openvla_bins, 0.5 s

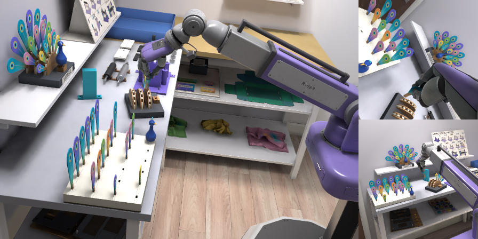R -97 -144 1246, -19 64 75, -96 3 -27, 0, tips 15 41 121, 24 53 121, 6 53 122, -8 29 64, -17 31 56. Base. Camera 698, 11 -85 -51

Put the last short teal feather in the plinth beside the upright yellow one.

130 125 198 138 123 127 0 128 128 128 128 128 128 128 128 128 128 128 128 128 128 128 128 128 128
